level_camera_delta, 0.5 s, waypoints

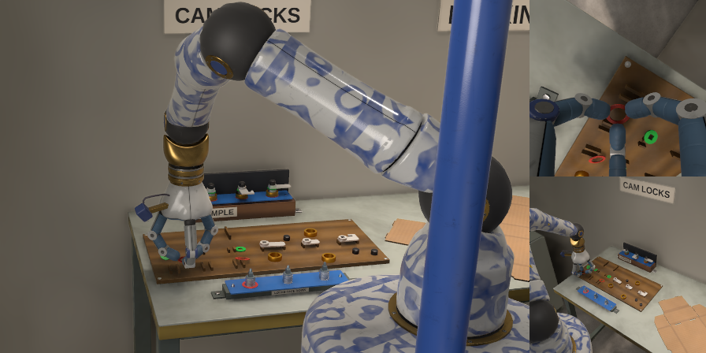R -117 599 1246, 0 100 1, -26 -1 96, 21, tips 0 -18 132, 16 8 133, -17 9 133. Base. Camera 621, 1 33 94, 100 -3 0

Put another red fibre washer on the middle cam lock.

R635471472500486499485t500502499i495498497m505498497 B500500500
